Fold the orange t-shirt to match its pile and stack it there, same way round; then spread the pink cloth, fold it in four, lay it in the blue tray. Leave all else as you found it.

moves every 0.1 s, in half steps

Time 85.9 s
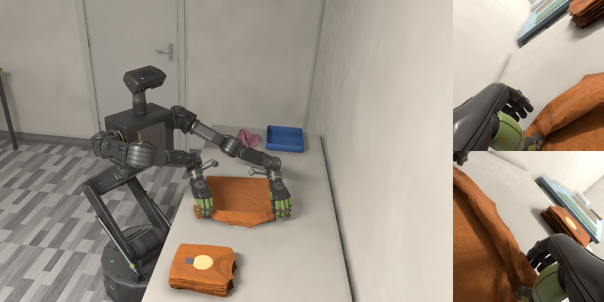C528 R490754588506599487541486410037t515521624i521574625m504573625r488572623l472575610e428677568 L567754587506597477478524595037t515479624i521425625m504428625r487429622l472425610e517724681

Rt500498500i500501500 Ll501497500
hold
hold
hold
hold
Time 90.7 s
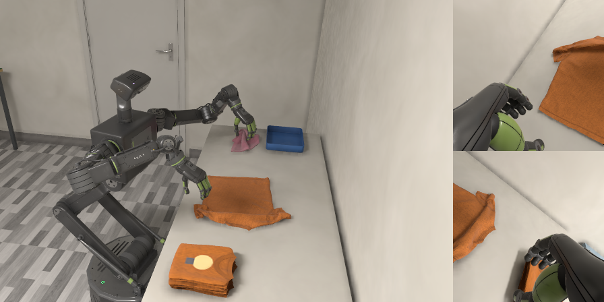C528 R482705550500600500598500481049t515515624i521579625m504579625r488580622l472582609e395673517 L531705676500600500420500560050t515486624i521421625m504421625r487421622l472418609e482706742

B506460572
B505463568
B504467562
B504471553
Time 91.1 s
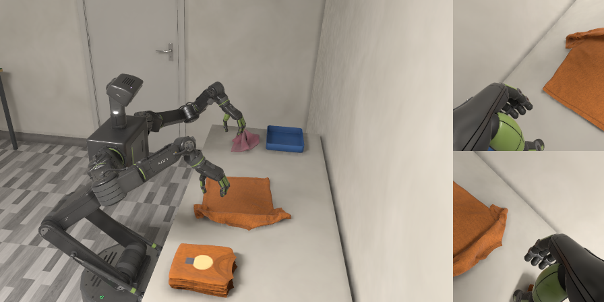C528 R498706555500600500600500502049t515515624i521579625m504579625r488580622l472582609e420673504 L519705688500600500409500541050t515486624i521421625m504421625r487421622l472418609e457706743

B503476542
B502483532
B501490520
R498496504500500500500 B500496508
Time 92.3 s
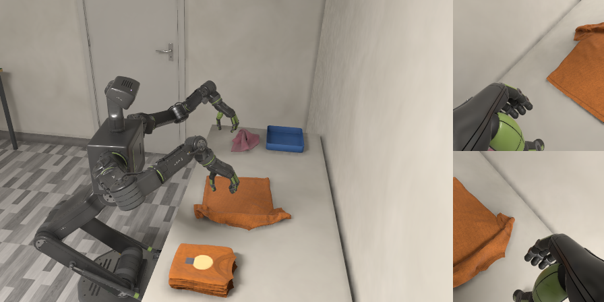C528 R507706559499600500599501515049t515515624i521579625m504579625r488580622l472582609e433673500 L510706695500600500404500529050t515486624i521421625m504421625r487421622l472418609e445706741

E476556
E482542
hold
hold
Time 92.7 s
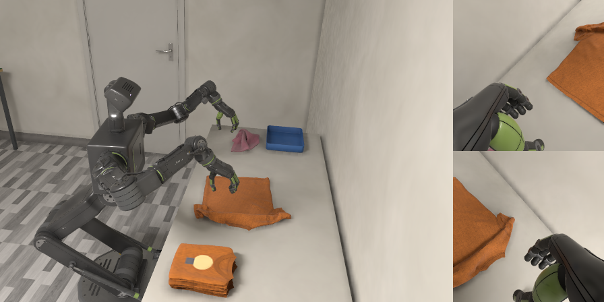C528 R507706559499600500599501515049t515515624i521579625m504579625r488580622l472582609e433673500 L510706695500600500404500529050t515486624i521421625m504421625r487421622l472418609e445706741

hold
hold
hold
hold
R510516508500506500500t500498500i500502500m500502500r500501500l500501500
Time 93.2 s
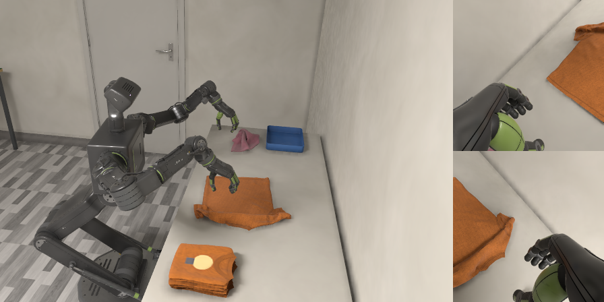C528 R508706559500600500599500514049t515515624i521579625m504579625r488580622l472582609e433673500 L510706695500600500404500529050t515486624i521421625m504421625r487421622l472418609e445706741

R522536515500512498500t500496500i500504500m500503500r500503500l500503500
R530548521500516498500m500503500
R533556523500518498500t500496500i500504500m500504500r500504500l500503500 L498498500
R533562523500518498500l500503500
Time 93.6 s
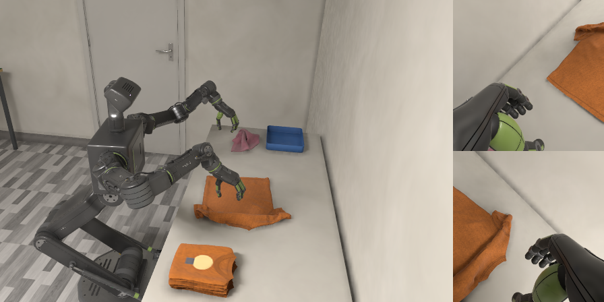C528 R515718564500600500600500502058t515510624i521583625m504584625r487584622l472586609e439674503 L510706695500600500404500529050t515486624i521421625m504421625r487421622l472418609e445706741

R530566519500520498500t500496500i500504500m500504500r500504500l500504500
R526570517500522496500e539510527
R524572517500522496500t500497500m500502500r500503500e539514527
R520572516500518498500i500501500e537520525
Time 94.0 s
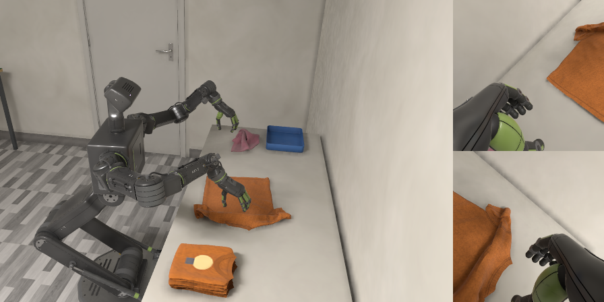C528 R521734568502600500599498486065t515507624i521587625m504587625r487587622l472589609e448677509 L510705695500600500404500529050t515486624i521421625m504421625r487421622l472418609e445706741

R516574512500514498500m500501500e530526519
R512572508500510498500l500501500e526528517
R510566508500506500500e524528517
R506560506500506500500e520526516
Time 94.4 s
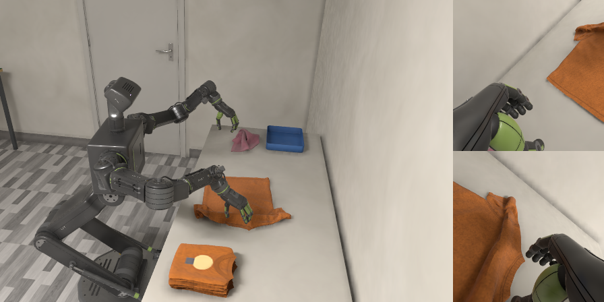C528 R524749570502600499598498479066t515506624i521587625m504587625r487588622l472589609e454683514 L510706695500600500404500529050t515486624i521421625m504421625r487421622l472418609e445706741

R504550504500506500500
R500528502
hold
hold
hold
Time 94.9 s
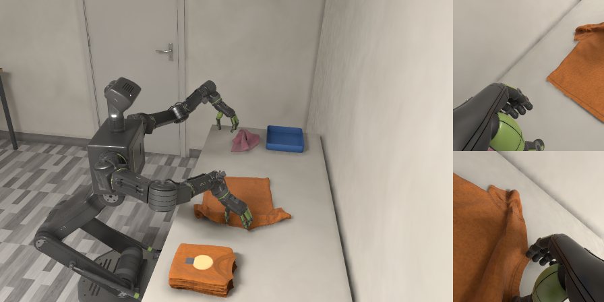C528 R524755571502600499597498477066t515506624i521587625m504587625r487588622l472589609e457686515 L510706695500600500404500529050t515486624i521421625m504421625r487421622l472418609e445706741

hold
R500498498
R502498498
hold
hold
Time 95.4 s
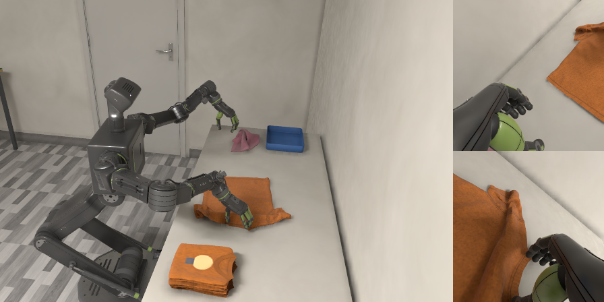C528 R525755571502600499597498477066t515506624i521587625m504587625r487588622l472589609e457686515 L510706695500600500404500529050t515486624i521421625m504421625r487421622l472418609e445706741

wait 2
R498500498
hold
R498502498
R498502500
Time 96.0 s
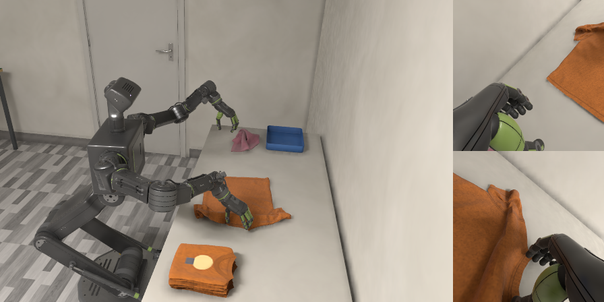C528 R525756571502600499597498477066t515506624i521587625m504587625r487588622l472589609e457687515 L510706695500600500404500529050t515486624i521421625m504421625r487421622l472418609e445706741

hold
R498500500
R498502498
hold
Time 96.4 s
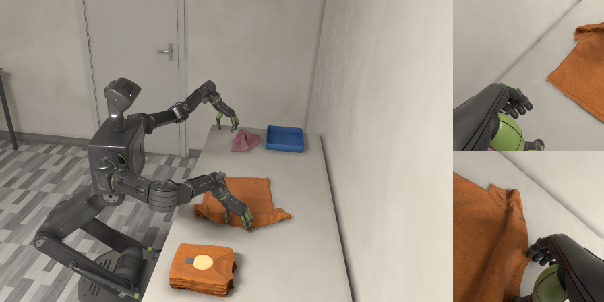C528 R525756571502600499597498477066t515506624i521587625m504587625r487588622l472589609e457687515 L510706695500600500404500529050t515486624i521421625m504421625r487421622l472418609e445706741

R498500498
R500500500
R500502500
hold
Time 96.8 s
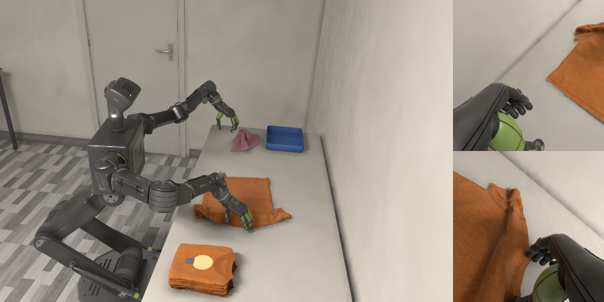C528 R525757571502600499597498477066t515506624i521587625m504587625r487588622l472589609e457687515 L510706695500600500404500529050t515486624i521421625m504421625r487421622l472418609e445706741

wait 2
R498498496
R498500492
R498500488
R498500486
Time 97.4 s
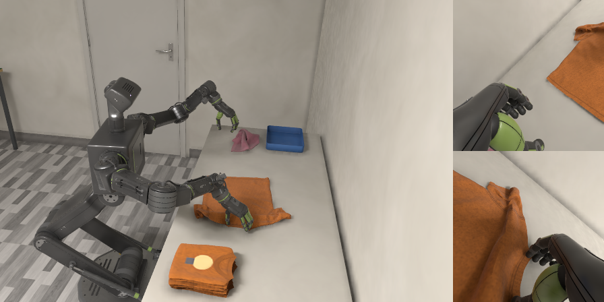C528 R525757569502600499597498477066t515506624i521587625m504587625r487588622l472589609e456688515 L510706695500600500404500529050t515486624i521421625m504421625r487421622l472418609e445706741

R498500486
R498502484
R498502482
R498500482
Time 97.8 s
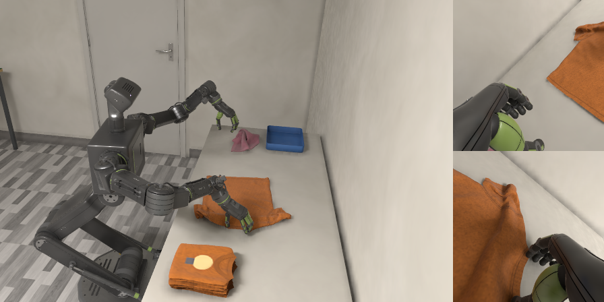C528 R525758566502600499597498477066t515506624i521587625m504587625r487588622l472589609e454688512 L510706695500600500404500529050t515486624i521421625m504421625r487421622l472418609e445706741

R498500484
R498502482
R500500482
R500500482
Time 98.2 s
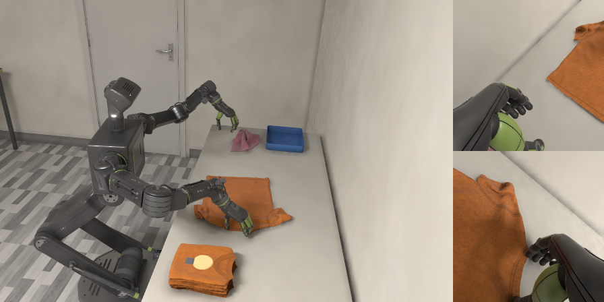C528 R524758563502600499597498477066t515506624i521587625m504587625r487588622l472589609e452689510 L510706695500600500404500529050t515486624i521421625m504421625r487421622l472418609e445706741

R498500484500500498500
R498500484
R498502486t499501500
R498502486
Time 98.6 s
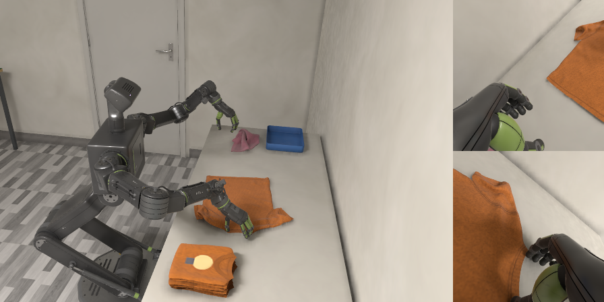C528 R525758560502600499597497477066t515506624i521587625m504587625r487588622l472589609e451689509 L510706695500600500404500529050t515486624i521421625m504421625r487421622l472418609e445706741

R498500490
hold
hold
hold
R500478498t499502501 L506502494
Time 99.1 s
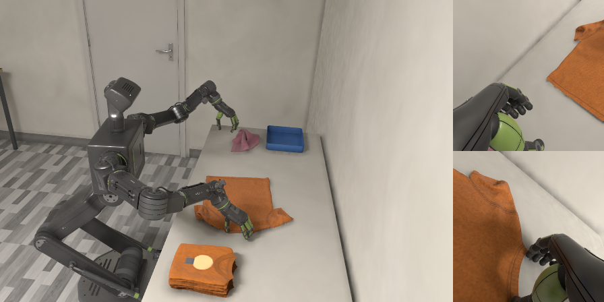C528 R524758559502600500597498477066t515506624i521587625m504587625r487588622l472589609e450689508 L510706695500600500404500529050t515486624i521421625m504421625r487421622l472418609e445706741

R502458498 L516508490
R506448500t500501500 L524510485
R508448502500498498500t500498499i500499500r500497500l500498500 L530512481500498498500
R518450508500492498500t500504500i500496500m500498500r500498500l500495500e504478508 L535516475500496496500
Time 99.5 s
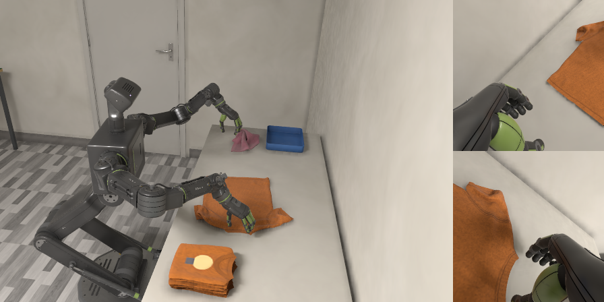C528 R526750558503600499597497477064t515508625i521587625m504587625r487588622l472589609e449686508 L515708692500600500404500529050t515486624i521421625m504421625r487421622l472418609e449708738

R530454515500488498500t500502500i500498500m500497500r500498500l500499500e512478516 L541520471500494496500
R545458527500488496500t501508500i500496500r500499500e525482527 L547522465498492494500
R557460537500486494500t500501500i500499500m500497500r500498500l499504498e535486539 L553524459498490494500
R563462545498486494500t500506500i500495500r500498500l499503498 L557528457500490494500
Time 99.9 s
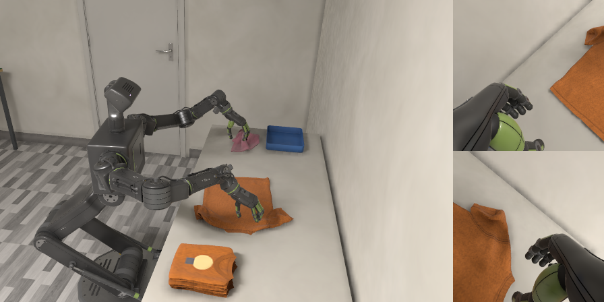C528 R536739564505600500599495487056t515512625i521583625m504584625r487585622l473583611e454681513 L527713684504600499403504523050t515486624i521421625m504421625r487421622l472418609e455710732

R565466547498486494500t500499500i500499500m499500500r500497500l499502498 L557528455500492494500
R561474545500486496500t500504500i500497500m500499500l499501498 L555528455498492492500
R555478543500486494500t500499500i500499500r500498500l500501498 L555530457498492492500t500498500i500501500l500501500
R547482537500488492500i500500501m500498500l500500499 L551532459500494494500t500499500
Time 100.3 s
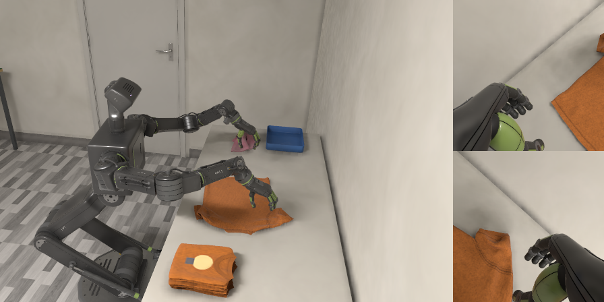C528 R550734574509600499600491498052t515514625i521580625m504583625r488582622l472584609e462681524 L540720675508600498402509517050t515486624i521421625m504421625r487421622l472418609e463713722

R543486533500490492500t500499500i500500501m500499500r500499500l500499500 L549534461500494496500r500501500l500501500
R539490529500490492500m500498500 L547532463500496496500t500495500i500503500m500501500l500501500
R535490527500490494500i500500499m500499500r500499500l500499500e517502534 L543532465500496494500t500500501i500501500m500499500l500501500
R529492525502492494500t500505499i500497499m500498500r500499500 L539530469t500495500i500503500m500501500r500501500
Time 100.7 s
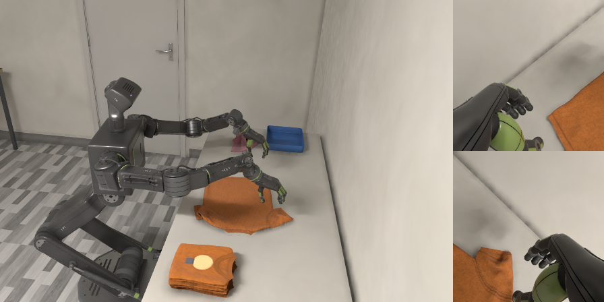C528 R558732580513599500599487505052t515513625i521580626m504581625r488581622l472583609e467682532 L550727667511599499401511514046t515483624i521423625m504421625r487421622l472419609e468716713

R527492525502492494500t500501500i500499500m500499500r500499500l500499500 L537530471500498496500t500501500i500501500m500502500l500501500
R522496521500492494500t500504500i500497500m500498500r500499500 L533526473500498496500i499500500
R516496518500494494500t500498500i500501500m500499500 L527524477500496496500i500499500
R508498510 L514512488
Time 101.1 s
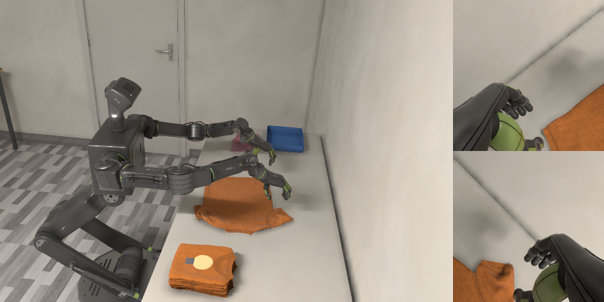C528 R565731585517599501598483511047t515516624i521578625m504580625r488580622l472582609e470683537 L558734661513599499402513511045t515483624i521424625m504423625r487422622l472420609e471717706

Rt500498500 L502502496
hold
hold
hold
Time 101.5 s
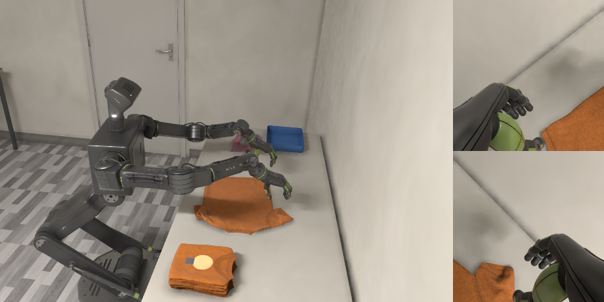C528 R565731586518598502598482512050t515514624i521579625m504579625r488580622l472582609e470684538 L560736660514599499402514510045t515483624i521423625m504423625r487422622l472420609e471718705

hold
L498498502
hold
hold
L498498500
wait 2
B504500500
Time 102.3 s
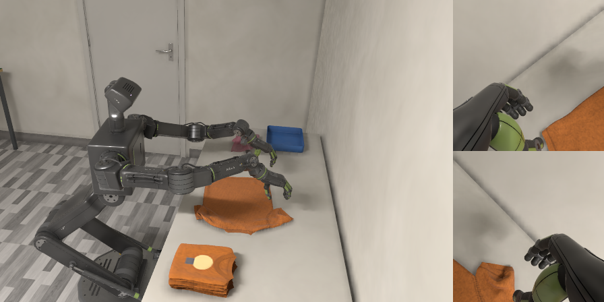C528 R565731586517598502598482512050t515514624i521579625m504579625r488580622l472582609e470684538 L560736660514599499402514510045t515483624i521423625m504423625r487422622l472420609e471718706

B513500500
B524500500
B528500500
B523500500
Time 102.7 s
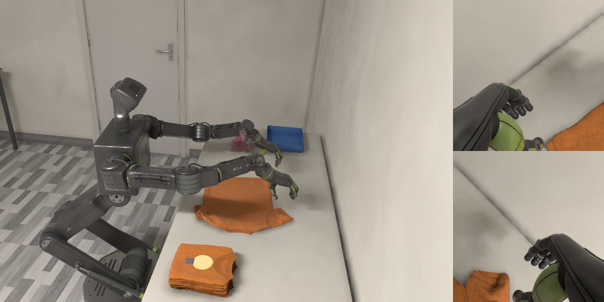C528 R572731586518598502598482512050t515514624i521579625m504579625r488580622l472582609e479684538 L566735660514599499402514510045t515483624i521423625m504423625r487422622l472420609e479718705

hold
R486486500
hold
hold
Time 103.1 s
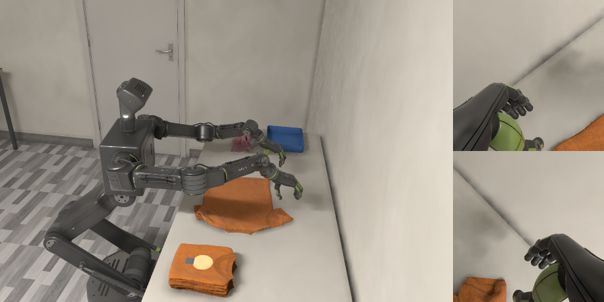C528 R576731586518598502598482512050t515514624i521579625m504579625r488580622l472582609e481683537 L571735660514599499402514511045t515483624i521423625m504423625r487422622l472420609e482718706

hold
hold
hold
hold
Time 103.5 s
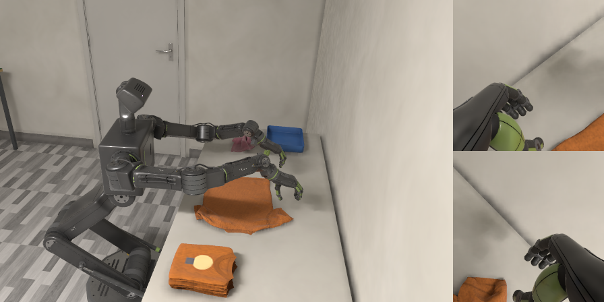C528 R577731586517598502598483512050t515514624i521579625m504579625r488580622l472582609e481684538 L571736660514599499401514510045t515483624i521423625m504423625r487422622l472420609e482718705

hold
hold
R502514506500498504500t500502500i500499500r500499500l500499500 L494512502500498504500t500499500i500501500r500501500l500501500
R506530514498496508500t500507500i500497500m500498500r500497500l500497500 L490526504500494506500t500494500i500503500m500501500r500502500l500502500
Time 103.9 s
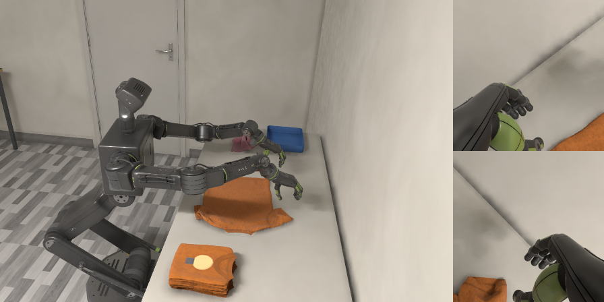C528 R577731586517598502598483512050t515514624i521579625m504579625r488580622l472582609e481684539 L570736660514599499401514510045t515483624i521423625m504423625r487422622l472420609e482718705

R506540518498494510500t500504500i500498500m500499500 L486534504500492508500t500496500i500502500
R506542516498494510500t501512498i500493499m500496499r500497500l500497500 L486538506500492510500t500490499i500505500m500503500r500502500l500502500
R506548512498494510500t500503500i500498500m500499500 L490540504500492510500t500501500i500501500m500502500
R504550508498494510500t500509499i500495500m500496500 L492542502500494510500i500499500
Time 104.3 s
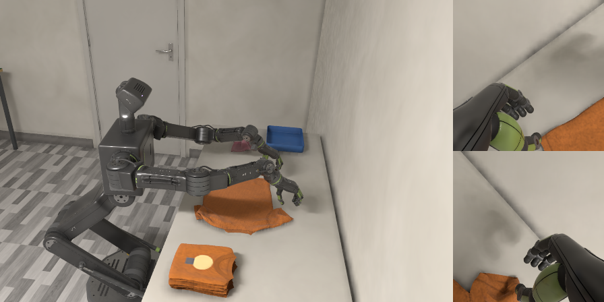C528 R578742590508600501598492517035t516524624i521574625m504576625r488577622l472578609e485690546 L568745662506600500400506504034t515476624i521428625m504426625r487424622l472423609e481721705

R502550504498496508500t499494501i500501501m500499501 L494540500500496506500i500498500
R500548500500498506500m500499500 L496536498
R500542500500500504500 L496532498500500502500
R500534498i500501500 L498526500
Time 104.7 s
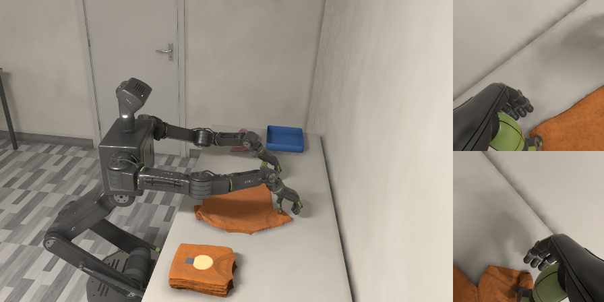C528 R579753590502600501598498519040t515519624i521574626m504575625r488576622l472578609e486697550 L567754661502600500400502502040t515480624i521426625m504426625r487425622l472423609e480725704

R498518500 L498514500
R496506498500500500500 L498504500
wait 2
R498496500
hold
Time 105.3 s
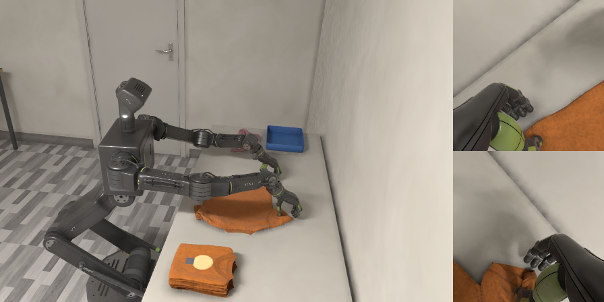C528 R579756590502600500598498519041t515519624i521575626m504575625r488576622l472578609e486699551 L567756662502600500400502502040t515480624i521426625m504426625r487425622l472423609e479726704

R498498500
R498500500 L498500500
R496502500 L498502500
R496504500 L498504500
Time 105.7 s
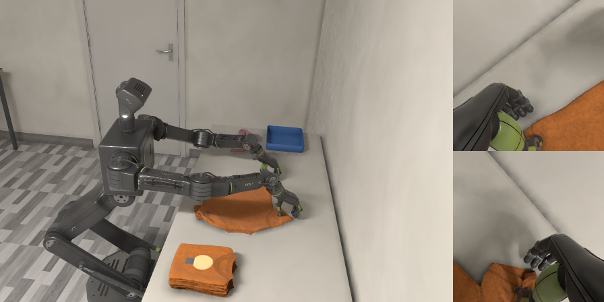C528 R579757590502600500598498519041t515519624i521575626m504575625r488576622l472578609e486699551 L567757662502600500400502502040t515480624i521426625m504426625r487425622l472423609e479726704

R498504498 L498504500
R498504498 L498504498
L498504498
R498504500 L498506500
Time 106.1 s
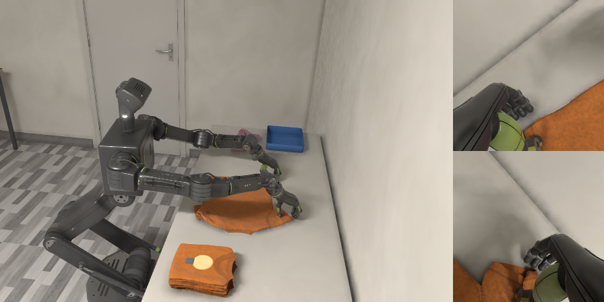C528 R579758590502600500598498519041t515519624i521575626m504575625r488576622l472578609e486700551 L567758661502600500400502502040t515481624i521426625m504426625r487425622l472423609e479726704

R498504500 L498506500
R498504500
R498506500t501500500
hold
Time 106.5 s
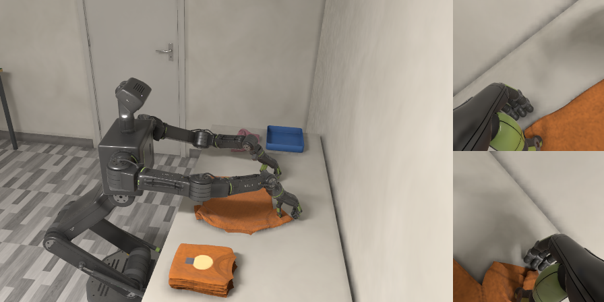C528 R579758590502600501598498519041t514518624i521575626m504575625r488576622l472578609e486700552 L567758661502600499400502502040t515480624i521426625m504426625r487425622l472423609e479726704

R496506500t501503500i500497500m500499500r500493500l500493500 L498506500t500497500i500502500r500506500l500506500
Rt501508499i500495499m500498500 L496506500t501491499i500505499m500502500
R494506498t501504500i500497500m500499500r500494500 L494506500t501496500i500502500m500501500
R494506498t502513497i500493498m500496499r500497500l500497500 Lt501486497i500507498m500504499r500503499l500502500
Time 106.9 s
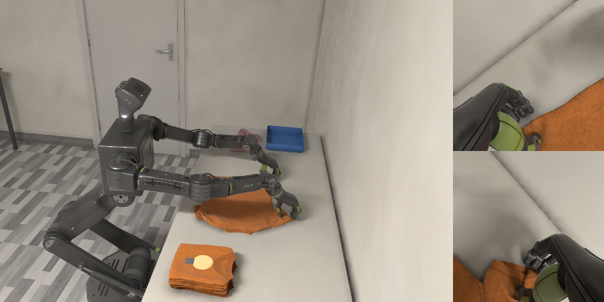C528 R579758590502600500598498519035t514522624i521571625m504574625r488570622l472572609e486700551 L567758661502600499400502502034t515476624i521429625m504427625r487430622l472428609e479727704

R494504498t503523494i500488497m500493498r500498500 L494506500t500499500i500501500m500501500l500502500
Rt503527491i499485496m500491498r500498500l500498500 Lt501488498i500506499m500503500r500502500
R496502498t502522492i499487497m500492498r500497500l500497500 L494504500t500506502i500498501m500501501
R494500498500500500500t501509498i500493499m500494500r500495500l500495500 L492504500t500495500i500503500m500502500r500502500l500501500
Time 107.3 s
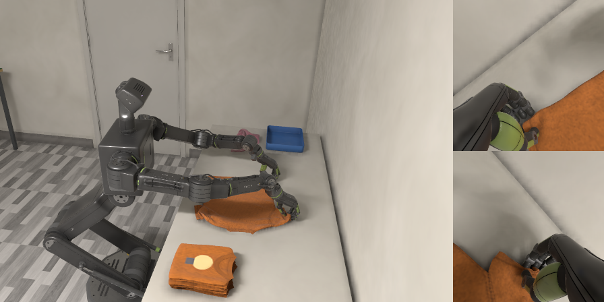C528 R578759590502600500598498519001t517546618i520559623m504565623r488567622l472569609e486700550 L566758661502600500400502502021t516467622i521433624m504430625r487433622l472431609e479727705

R492500498t500502500i500495499r500495500l500495500 L492504500t502483494i500510497m500506498r500502500l500502500
R492502498t500498502i500496500r500495500l500495500 L492506500t503471488i499517495m500510497r500503500l500503500
Rt499496503m500499501r500495500l500495500 L494504500i499514495m500509497r500503500l500503500
R494504498t499494503i500498500m500500501 L494500500t502485493i499510497m500506499r500504500l500504500
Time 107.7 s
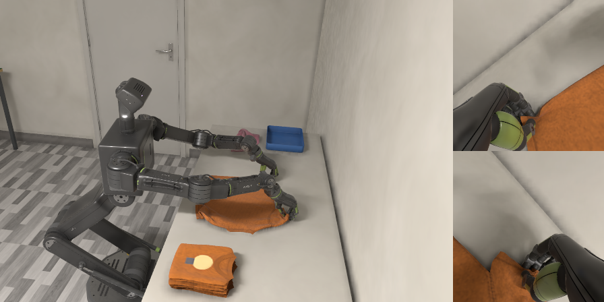C528 R577759590502600501598498519000t517545619i521559624m504561623r488561622l472563609e485700549 L565759662502600500400502502000t517454619i521440623m504437623r487435622l472433609e478728705

R492506498t499495503r500497500l501497500 L494502500t502485493i500512497m500504500l500504500
R492506498t499494503i500500501r500498500 L494504500t502488494i500511497r500503500
R492506498t500498501i500498500m500499500l500498500 L494506500502500502500t502485493i500514496m501505499r500503500l500503500
Ri500497500m500498500r500498500l500498500 L494506500t501488495i499512496m501504499r500503500l500503500
